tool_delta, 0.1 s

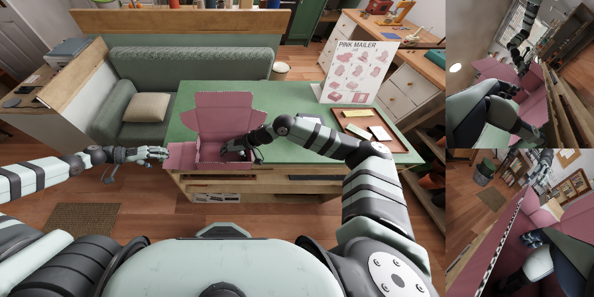R 45 580 333, -3 100 2, -98 -3 21, 81, tips 13 -10 103, 18 89 104, 3 89 105, -11 90 102. L -263 538 285, 51 85 12, -82 53 -21, 81, tips 13 10 103, 18 -89 104, 3 -90 105, -10 -90 102. Base. Head 0 57. Camera 1443, 0 84 54, 100 0 0

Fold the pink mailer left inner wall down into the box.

R501498515504502501500t502504501i500500500m496502501r500500500 L515513507519501502500t500501500i500500500m500501500r500501500 B500500500
